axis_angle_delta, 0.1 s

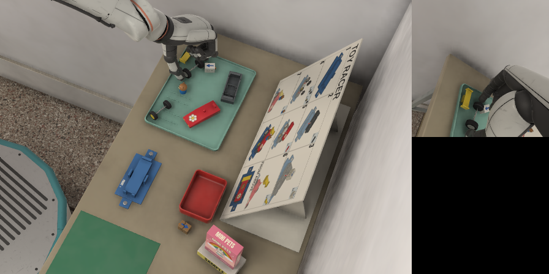R 632 -375 33, -2 -27 -96, 100 -7 0, 42, tips 21 23 176, 21 110 178, 9 62 105, -14 57 94, -30 55 84. Camera -96 -945 1328, 40 28 -88, 64 -77 5

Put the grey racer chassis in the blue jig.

position: 0.0 -0.4 2.6; rotation: -0.64 -0.75 0.18 1.4; gripper: 3.4; thumb: 0.0 0.5 0.1; index: 0.0 -0.6 0.0; middle: 0.0 0.0 0.0; ring: 0.0 0.0 -0.1; little: 0.0 0.0 0.0
